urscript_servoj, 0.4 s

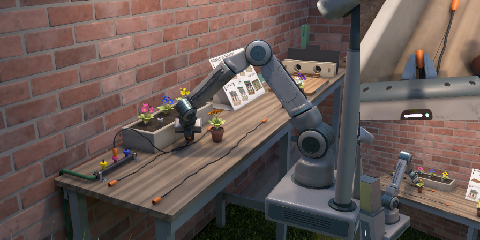R joints 3 31 23 105 -65 59 -58, 603 -2 16, 29 -58 -76, -89 -45 0, 15. Torso joints 365. Base. Camera -312 1516 681, 51 -80 -31, -85 -52 -4
servoj([0.0524, 0.5482, 0.4032, 1.8404, -1.1364, 1.0309, -1.0062])
rq_move(221)
set_torso([0.365])
set_base([0.000, 0.000, 0.0000])

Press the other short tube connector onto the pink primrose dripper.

servoj([0.0975, 0.4741, 0.4316, 1.8100, -1.0107, 1.0199, -1.0035])
rq_move(255)
set_base([0.000, 0.000, -0.0004])
